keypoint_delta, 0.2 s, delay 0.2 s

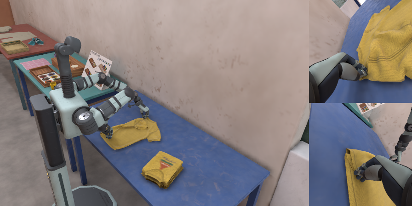R -318 1133 1429, -3 100 4, 19 -3 98, 0, tips 12 46 102, 18 41 105, 3 37 105, -11 38 103. L -62 1133 1685, 1 100 -4, -93 3 37, 0, tips 12 -34 104, 18 -41 105, 3 -40 105, -10 -38 102. Base. Camera 1151, 1 51 86, 100 -2 0

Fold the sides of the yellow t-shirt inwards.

R500488502t508532476i496476486m501488492r500500500 L500500500t507460473i495526484m503513492r500500500 B500500500
